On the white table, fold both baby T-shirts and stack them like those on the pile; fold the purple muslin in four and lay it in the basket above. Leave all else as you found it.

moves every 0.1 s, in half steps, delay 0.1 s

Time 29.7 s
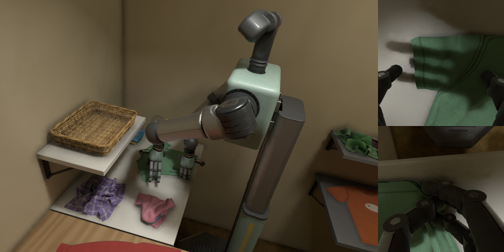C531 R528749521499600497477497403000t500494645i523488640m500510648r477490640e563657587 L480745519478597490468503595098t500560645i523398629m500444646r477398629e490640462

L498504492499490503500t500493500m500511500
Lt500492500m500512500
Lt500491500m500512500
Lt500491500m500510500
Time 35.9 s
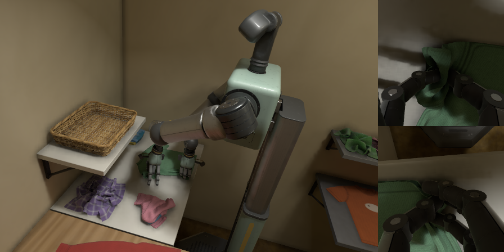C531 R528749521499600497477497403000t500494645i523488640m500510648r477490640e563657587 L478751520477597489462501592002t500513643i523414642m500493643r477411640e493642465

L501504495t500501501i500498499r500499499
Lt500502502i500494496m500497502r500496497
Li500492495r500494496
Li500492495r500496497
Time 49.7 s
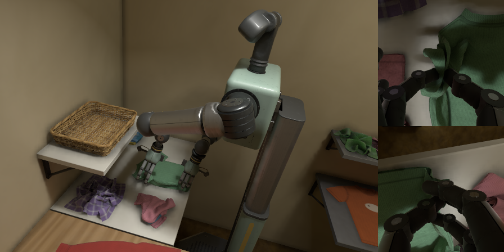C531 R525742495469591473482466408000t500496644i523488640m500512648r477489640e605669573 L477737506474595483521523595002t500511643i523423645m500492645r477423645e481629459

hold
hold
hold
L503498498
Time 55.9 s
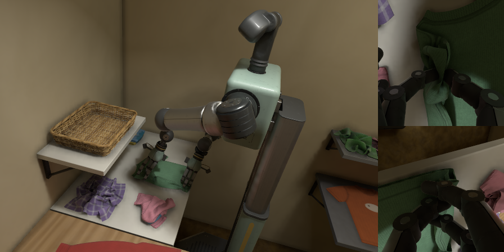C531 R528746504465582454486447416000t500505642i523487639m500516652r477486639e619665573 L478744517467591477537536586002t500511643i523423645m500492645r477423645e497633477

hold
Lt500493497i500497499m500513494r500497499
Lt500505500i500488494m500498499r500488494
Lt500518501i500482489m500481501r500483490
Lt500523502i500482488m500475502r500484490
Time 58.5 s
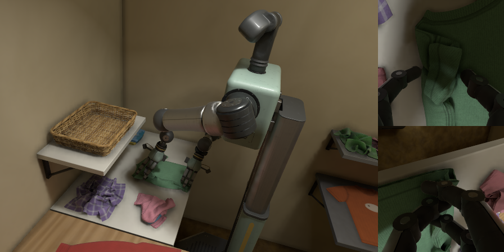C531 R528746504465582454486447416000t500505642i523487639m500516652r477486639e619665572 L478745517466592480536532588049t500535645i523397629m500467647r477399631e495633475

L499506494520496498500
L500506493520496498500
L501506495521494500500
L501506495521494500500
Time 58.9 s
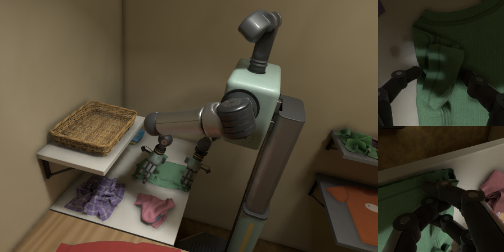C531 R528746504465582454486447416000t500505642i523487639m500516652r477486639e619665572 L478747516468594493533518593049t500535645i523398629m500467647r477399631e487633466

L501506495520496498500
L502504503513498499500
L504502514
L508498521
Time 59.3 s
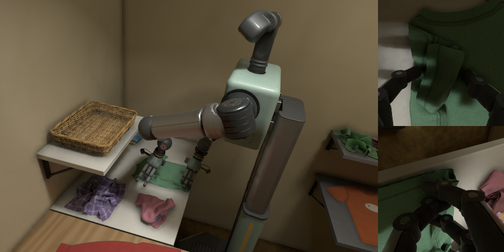C531 R528746504465582454486447416000t500505642i523487639m500516652r477486639e619665572 L478748517468595503530507595049t500535645i523398629m500467647r477399631e483633458

L509498520
L507498519
L508498521
L507496519504500502500
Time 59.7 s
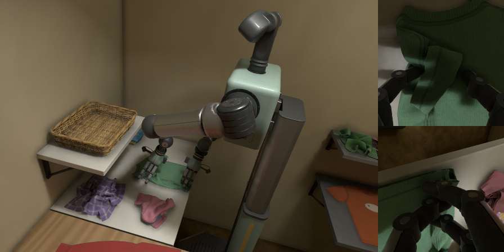C531 R528746504465582454486447416000t500505642i523487639m500516652r477486639e619665572 L479748522468595503530507595050t500535645i523398629m500467647r477399631e485634462

L508492521506502503500
L508492521509502504500
L505492520509502504500
L507492519509502504500
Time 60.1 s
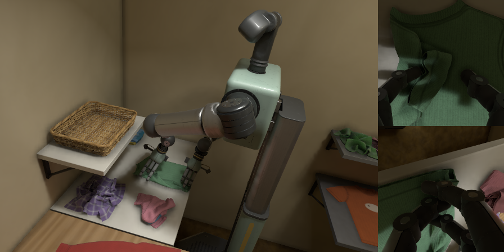C531 R528746504465582454486447416000t500505642i523487639m500516652r477486639e619665572 L481747527466594507531504595050t500535645i523398629m500467647r477399631e487634464

L507490519509502504500
L504494511506500503500
hold
hold
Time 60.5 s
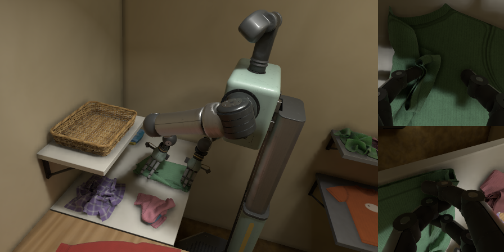C531 R528746504465582454486447416000t500505642i523487639m500516652r477486639e619665572 L481745531464593512532500595050t500535645i523398629m500467647r477399631e487633464

hold
hold
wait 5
L500498496t500497500m500503500
L499498494t500495500m500505500
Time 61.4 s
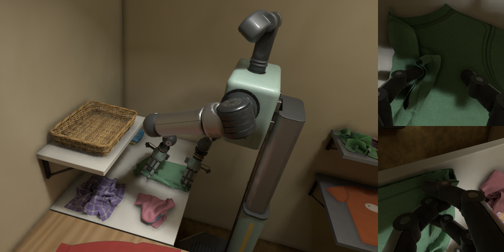C531 R528746504465582454486447416000t500505642i523487639m500516652r477486639e619665572 L481745531464593512531500595050t500535645i523398629m500467647r477399631e487633464

L500498493t500495500m500505500
L500498493t500494500m500505500
L499498491t500494500m500505500
L498498492t500494500m500505500
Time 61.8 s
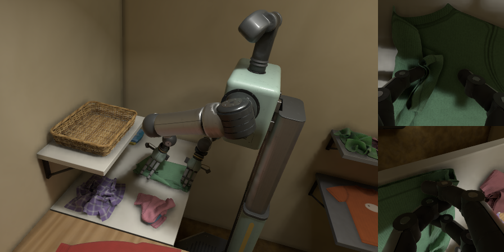C531 R528746504465582454486447416000t500505642i523487639m500516652r477486639e619665572 L481745530464593512531500595040t500530645i523398629m500472647r477399631e486633464

L499498494t500494500m500505500
L500498493t500494500m500505500
L499496491t500494500m500505500
L499496491t500494500m500505500
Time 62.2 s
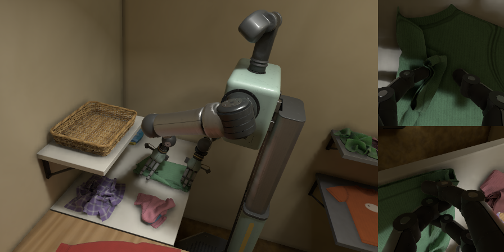C531 R528746504465582454486447416000t500505642i523487639m500516652r477486639e619665572 L481745529464593512531500595028t500523645i523398629m500478647r477399631e485633463

L498498492t500494500m500505500
L498498492t500494500m500505500
L500498493t500494500m500505500
L500498493t500494500m500505500
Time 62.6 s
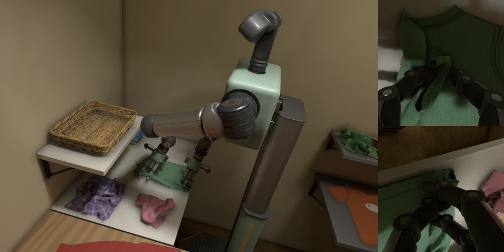C531 R528746504465582454486447416000t500505642i523487639m500516652r477486639e619665572 L480745527464593512531500595016t500517645i523398629m500483647r477399631e484633461

L500498493t500494500m500505500
L500498493t500494500m500505500
Lt500494500m500506500
L500498496t500494500m500506500
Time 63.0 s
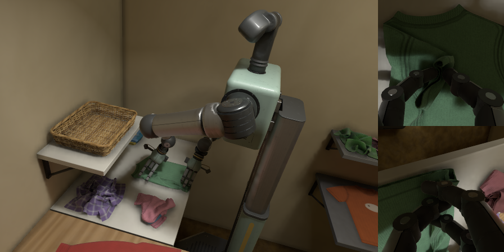C531 R528746504465582454486447416000t500505642i523487639m500516652r477486639e619665572 L480745526464593512531500595004t500510645i523398629m500489647r477399631e484633461

Lt500494499m500506499
Lt500493499m500508499
Lt500492496m500512495
Lt500481490i500504503m500528484r500501501
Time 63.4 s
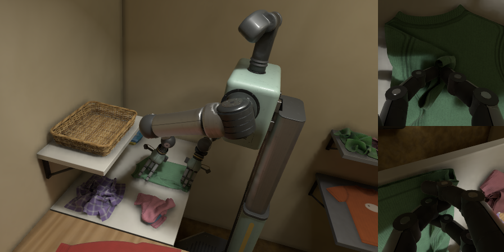C531 R528746504465582454486447416000t500505642i523487639m500516652r477486639e619665572 L480745526464593512531499595000t500508647i523398629m500490649r477399631e483632460

Lt500471482i500506505m500542471r500504503
Lt500469480i500506505m500545467r500507505
Li500506505r500507505
Li500506505r500507505
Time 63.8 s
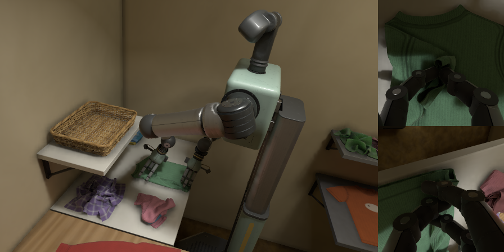C531 R528746504465582454486447416000t500505642i523487639m500516652r477486639e619665572 L480745526464593512531500595000t500507646i523403634m500490648r477405635e483632460

Li500507505r500507504
Li500507504r500507504
Li500504503r500507504
Li500505503r500507504
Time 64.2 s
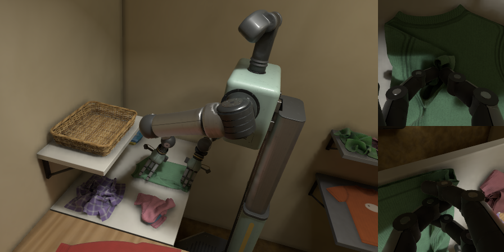C531 R528746504465582454486447416000t500506642i523487639m500516652r477486639e619665572 L480745526464593512531500595000t500507646i523412640m500490648r477413640e484632460

Li500505503r500507504
Li500502501r500506503
Li500502501
Li500502501
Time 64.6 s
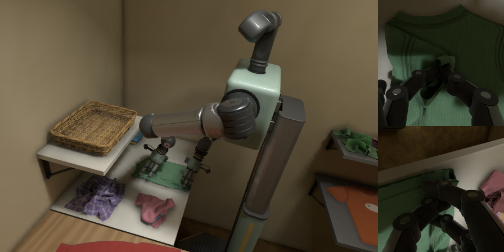C531 R528746504465582454486447416000t500505642i523487639m500516652r477486639e619665572 L480745526464593512531500595000t500507646i523415642m500490648r477421645e484632460

hold
L502498499i500502501e504522484
Li500502501r500501500e510542464
L501500495e513548458
L502500496i500502501e516548460
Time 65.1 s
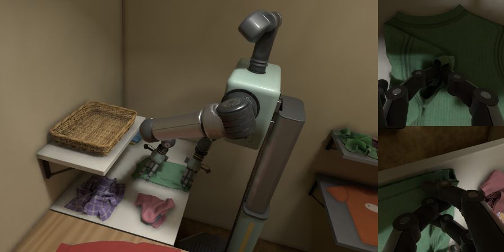C531 R528746504465582454486447416000t500505642i523487639m500516652r477486639e619665572 L480745526464593512531500595000t500507646i523417643m500490648r477422645e484637457

Le519548461
Le520546463
Li500501500e524544465
L502498499500502500500e526540469
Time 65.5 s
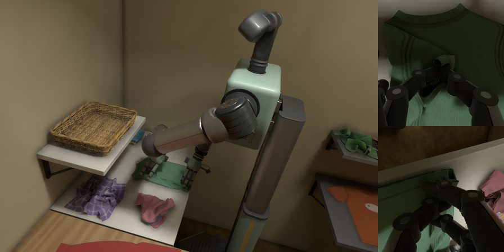C531 R528746504465582454486447416000t500505642i523487639m500516652r477486639e619665572 L480745526464593512531500595000t500507646i523419644m500490648r477423645e488647448

L503492498497502502500i500501500e523526487
L506482503492504502500i500502501e515510510
L508476507490506503500
L508476507489506504500
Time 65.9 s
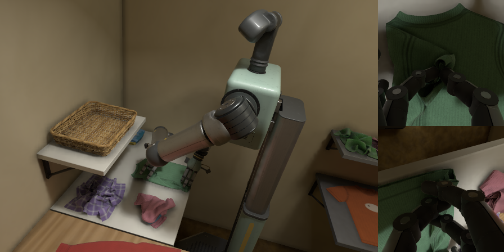C531 R528746504465582454486447416000t500505642i523487639m500516652r477486639e619665572 L480743526464593510533503594000t500507646i523420644m500490648r477423645e493653446

L509486508487508505500i500501500
L511498515487510505500
L511506519485512506500
L509508520485512506500
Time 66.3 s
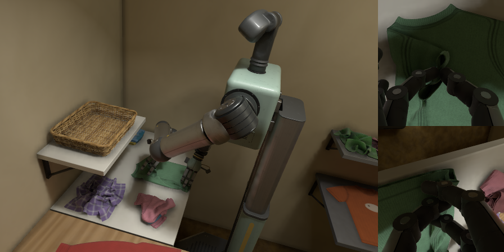C531 R528746504465582454486447416000t500505642i523487639m500516652r477486639e619665572 L482741529461592504538513591000t500507646i523422645m500490648r477423645e496652453

L510510517488512507500
L508510514490510506500
L506512510491508505500
L505512509490508503500
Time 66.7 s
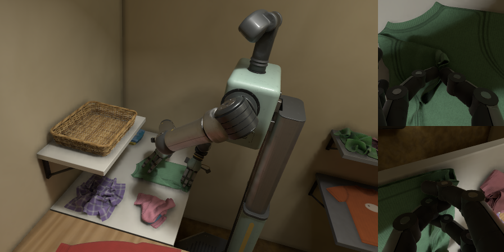C531 R528746504465582454486447416000t500505642i523487639m500516652r477486639e619665572 L484743533457590498545524586000t500507646i523422645m500491648r477423645e500651463

L507512508490508503500
L506510510491508505500
L506508506495506503500
hold
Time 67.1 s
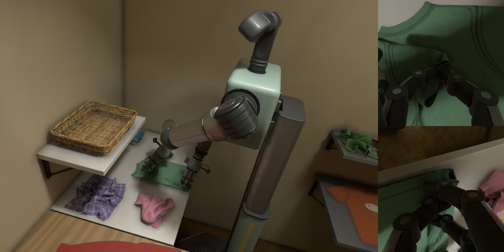C531 R528746504465582454486447416000t500505642i523487639m500516652r477486639e619665572 L484746535454588494549531581000t500507646i523422645m500490648r477423645e505649470

L501498497
hold
hold
hold
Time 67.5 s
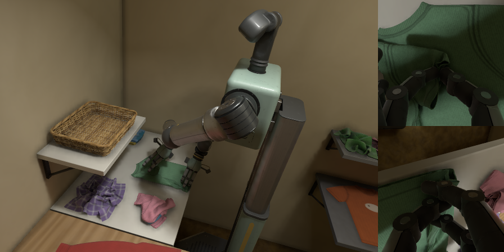C531 R528746504465582454486447416000t500506642i523487639m500516652r477486639e618665572 L485747536454588494550532580000t500506645i523422645m500490648r477423645e505649470

hold
hold
hold
hold
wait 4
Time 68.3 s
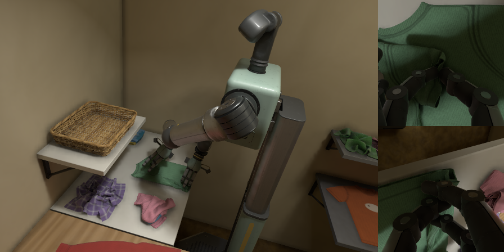C531 R528746504465582454486447416000t500505642i523487639m500516652r477486639e619665572 L484747536454588494550532580000t500506645i523422645m500490648r477423645e505649470

hold
hold
hold
hold
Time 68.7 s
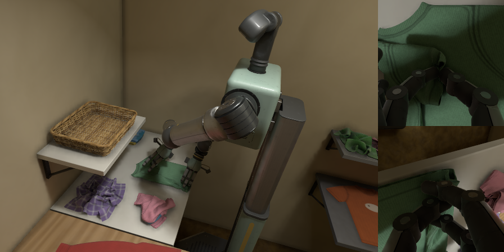C531 R528746504465582454486447416000t500505642i523487639m500516652r477486639e619665572 L484747536454588494550532580000t500506645i523422645m500490648r477423645e505649471

hold
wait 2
L499500491498500501500
L497500483
L497500479498500501500
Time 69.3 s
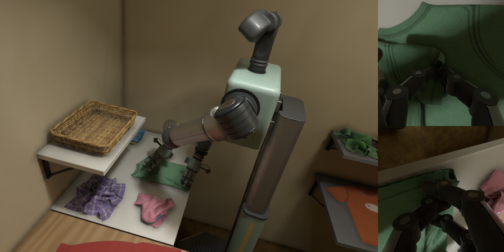C531 R528746504465582454486447416000t500505642i523487639m500516652r477486639e619665572 L484747535453588493550532580000t500506645i523422645m500490648r477423645e505649470

L498498480497500499500
L499500482496500500500
L499500482
hold
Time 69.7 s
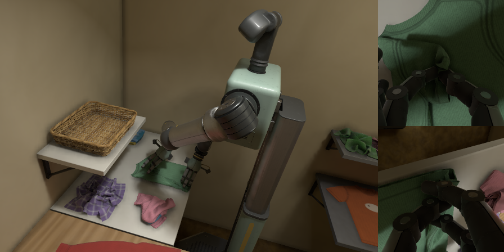C531 R528746504465582454486447416000t500506642i523487639m500516652r477486639e619665572 L484747532453588491550534579000t500506645i523422645m500490648r477423645e504650468

hold
L501498497
hold
Rm500470486r500501500 Lt500471482m500544468
Rt500510492i500509503m500478490r500509503 Lt500482488i500494497m500532479r500493497
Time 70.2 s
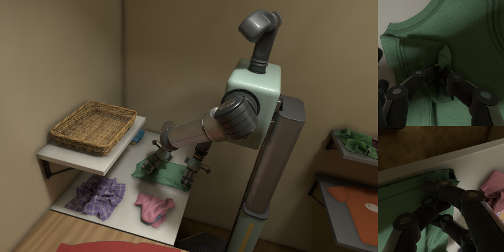C531 R528746504465582454486447416000t500505642i523487639m500516652r477486639e619665572 L483747530453588491550535579000t500506645i523422645m500490648r477423645e504650468

Rt500488501i500524507m500497496r500525507 Lt500504497i500486492m500506493r500486493
Rt500473503i500536507m500511497r500536507 Lt500520499i500481489m500486498r500482489
Rt500469504i500529504m500512496 Lt500522500i500485490m500482499
Rt500475503i500518501m500511497r500519501 Lt500521501i500489492m500481501r500488491
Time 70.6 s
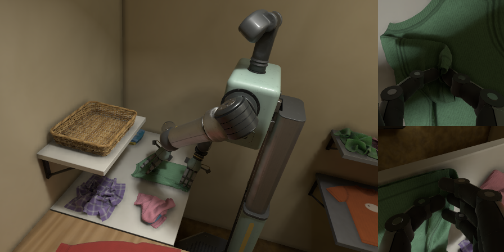C531 R528746504465582454486447416010t500491643i523512646m500518649r477512646e619665572 L483747530453588491550535579010t500515644i523407637m500486645r477408637e504650468

Rt500488499i500508500m500504498r500508500 Lt500510501i500492494m500491501
Rt500495498i500504500 Lm500498501r500494496
Lt500500501
Rt500497500 Lt500499500m500501500r500499499
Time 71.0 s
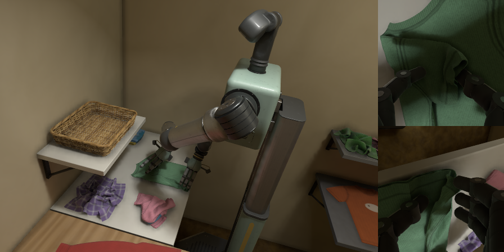C531 R528746504465582454486447416033t500475644i523524646m500525646r477525646e619665572 L483747530453588491550535579038t500529645i523397629m500473647r477398629e504650468

hold
Lr500498498
Rt500497501
hold
hold
Rt500497501
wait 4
Rt500496501
hold
hold
R501496497t500492501i500504500m500504500r500505500 L507496508504500500500
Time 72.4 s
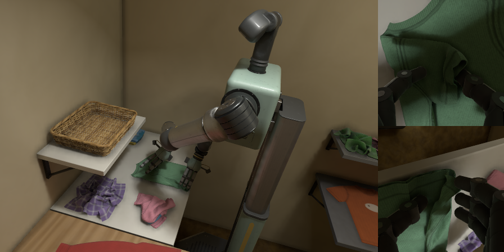C531 R528746504465582454486447416034t500474644i523525646m500525646r477525646e619665572 L483747530453588491550535579036t500528645i523397629m500474646r477399631e504650468

R501492497t500487501i500508500m500507500r500508500 L511494519508500498500
R501490497t500483500i500510500m500510500r500511500 L513492523510502497500
R502494499502500499500t500482500i500510500m500510500r500510500 L513492523512502497500
R501500497511500496500t500484499 L513488518512502497500
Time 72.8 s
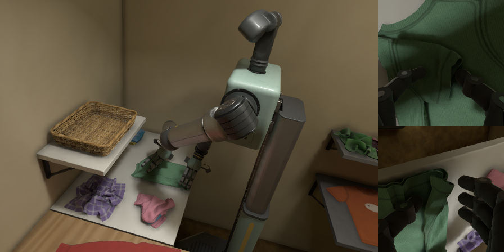C531 R528745504465582454486447416048t500465645i523531647m500531646r477532646e619665573 L485746534454589495551530581036t500528645i523397629m500474646r477399631e504650468

R499506494518500492500 L512480516512502497500
R496504493521500488500 L509478516511504498500
R497500495521500488500 L506478510510502497500
R497496495521502488500t500494500 L502478492510496494500e478508462
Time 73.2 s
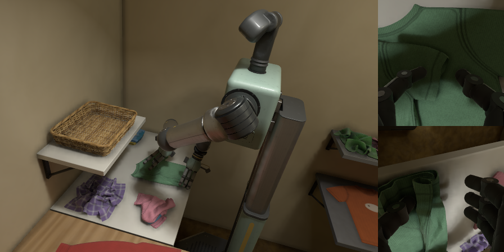C531 R527745503470588464484458411064t500456644i523538647m500538646r477538646e616667570 L488743538456590504553523582036t500528645i523397629m500474646r477399631e501649465

R494492494522502490500t500498501 L497476467512492493500
R495490491524500489500t500505501 L493476451512490493500
R497492490521500488500t500508500 L492474449514490492500
R498500489518500487500t500508500 L491476452514488492500
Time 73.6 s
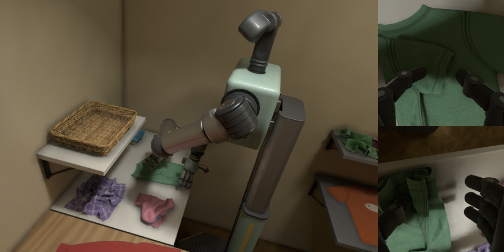C531 R527744503477595479480474406069t500452645i523538647m500538646r477538646e611671565 L487738534460591510550513586036t500528645i523397629m500474646r477399631e495651454

R498506492516500488500t500506500 L492476454512488493500
R496510493516500488500 L493476456511490491500
R498510492516502488500 L492476454511490491500
R497510490515502489500 L493484456508488491500
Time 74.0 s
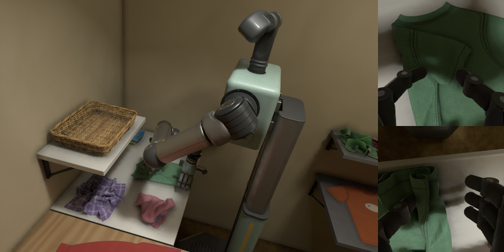C531 R526745502486599491478488403061t500459645i523538647m500538646r477538646e605675557 L485733524464592515543502590036t500528645i523397629m500474646r477399631e490652440

R499510494513500490500 L496490456506490490500e500508452
R504506507509500492500 L499494459504490491500e502506455
R507500519 L501494458504490491500e500502456
R509500527500500500500 L499492459503490489500e497500455
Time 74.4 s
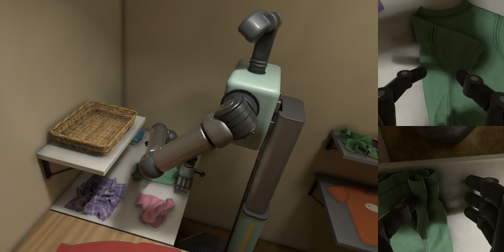C531 R526747502493600500477499403061t500460645i523538647m500538646r477538646e601677551 L484731514470594518535494593036t500528645i523397629m500474646r477399631e489653428

R510500529 L499494459505490488500
R509496527 L497492458505490488500
R508492526 L499494462504492491500
R509490527 L499496475501494495500
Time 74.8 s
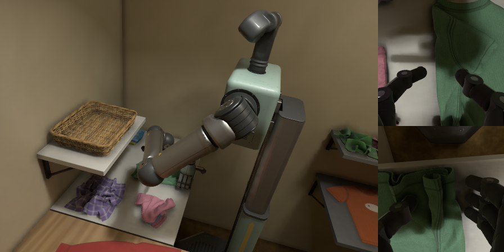C531 R527747508493600500477499403060t500460645i523538647m500538646r477538646e605676552 L484729506476595519527488595036t500528645i523397629m500474646r477399631e489653418

R506492527
R507496524 L503498501500500500500
R508498521 L501498502
R508498521
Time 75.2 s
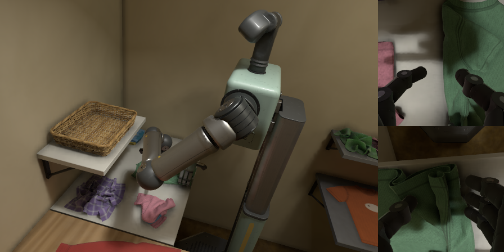C531 R528745513493600500477499403060t500460645i523538647m500538646r477538646e610675551 L483729503478596519525486596036t500528645i523397629m500474646r477399631e489653415

R505498520
R507500519
R507500517
R504500511
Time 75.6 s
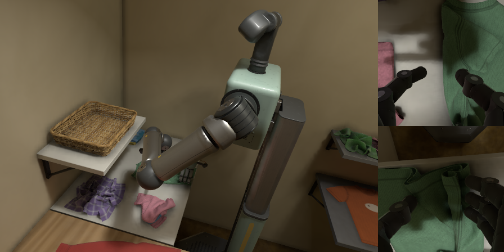C531 R530745518493600500477499403060t500460645i523538647m500538646r477538646e613675551 L483729503478596519525486596036t500528645i523397629m500474646r477399631e489653415

hold
hold
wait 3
R501500497t500503500i500497500m500497500r500497500
R501500495t500505500i500495500m500495500r500495500
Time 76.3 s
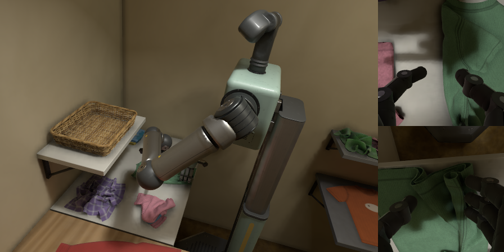C531 R530745519493600500477499403060t500460645i523538647m500538646r477538646e613674551 L483729503478596519525486596036t500528645i523397629m500474646r477399631e489653415

R501500495t500505500
R501500495t500505500i500495500m500495500r500495500
R500500493t500505500i500495500m500495500r500495500
Rt500505500i500495500m500495500r500495500
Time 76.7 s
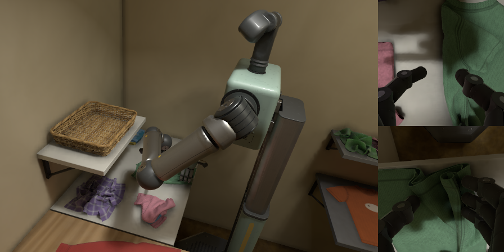C531 R530746518493600500477499403051t500464645i523533647m500534646r477533646e613674552 L483729503478596519525486596036t500528645i523397629m500474646r477399631e489653415

R500500496t500505500i500495500m500495500r500495500
R501502495t500505500i500495500m500495500r500495500
R500500493t500505500i500495500m500495500r500495500
R501500495t500505500i500495500m500495500r500495500
